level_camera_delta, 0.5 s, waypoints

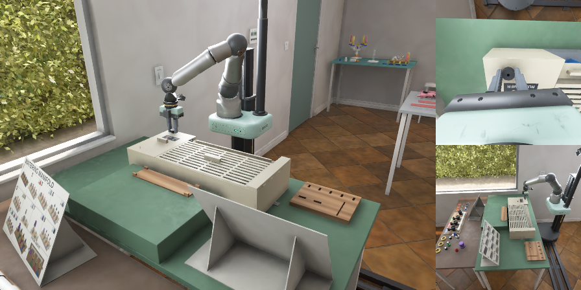R -236 551 1473, 0 100 0, 87 0 -49, 26. Base. Camera 688, -1 40 92, 100 2 0

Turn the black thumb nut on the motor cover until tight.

R500499499500583500512 B500500500
